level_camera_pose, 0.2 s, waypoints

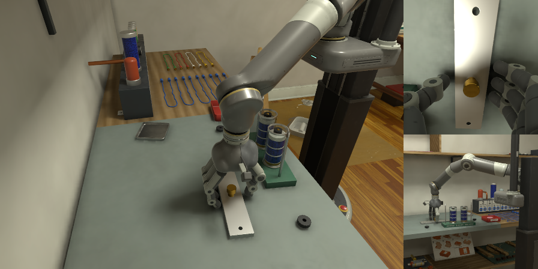R 75 519 491, 0 100 0, -99 0 -12, 71, tips 0 -48 176, 30 46 178, 0 46 178, -30 45 178. Base. Camera 548, -1 56 83, 100 1 0
R519630373500600500401500488071t500500500i500500500m500500500r500500500 B500500500

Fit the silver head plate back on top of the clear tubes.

R519631373500600500401500488071m500499500
